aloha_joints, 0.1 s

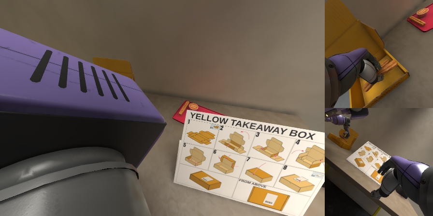R joints -12 24 47 124 117 -83 -75, 258 -269 897, 31 53 -79, 39 68 62, 62, tips 15 8 124, 21 85 125, 4 86 125, -12 86 122. L joints -9 25 83 121 57 -95 -6, 146 571 906, -7 -6 -100, -80 -59 10, 13, tips 15 -34 124, 20 -62 125, 4 -61 125, -13 -57 122. Torso joints 408. Base. Head 59 44. Camera 136 71 1293, 37 62 -69, 86 -51 0
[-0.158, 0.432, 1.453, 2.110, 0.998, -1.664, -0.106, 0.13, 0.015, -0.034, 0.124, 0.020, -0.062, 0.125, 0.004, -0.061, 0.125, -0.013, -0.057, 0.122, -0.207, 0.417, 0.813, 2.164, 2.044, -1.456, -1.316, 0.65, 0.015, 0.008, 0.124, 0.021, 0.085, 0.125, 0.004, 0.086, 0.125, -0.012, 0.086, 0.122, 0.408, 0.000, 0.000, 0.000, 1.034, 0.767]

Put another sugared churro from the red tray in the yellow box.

[-0.139, 0.406, 1.383, 2.037, 0.878, -1.598, -0.079, 0.00, 0.016, -0.043, 0.121, 0.020, -0.055, 0.123, 0.004, -0.058, 0.124, -0.012, -0.057, 0.122, -0.207, 0.417, 0.814, 2.164, 2.044, -1.455, -1.316, 0.65, 0.015, 0.009, 0.124, 0.021, 0.085, 0.126, 0.004, 0.086, 0.126, -0.012, 0.086, 0.122, 0.408, 0.000, 0.000, 0.000, 1.032, 0.767]
